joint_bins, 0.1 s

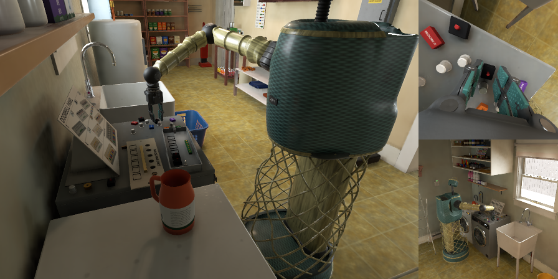R joints 120 72 42 113 91 70 -65, 623 -475 36, -1 -1 -100, -98 -19 1, 33. Torso joints 668. Base. Camera 718 813 573, -26 -84 -47, -96 29 1

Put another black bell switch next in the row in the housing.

129 127 126 128 128 127 128 75 128 128 128 128
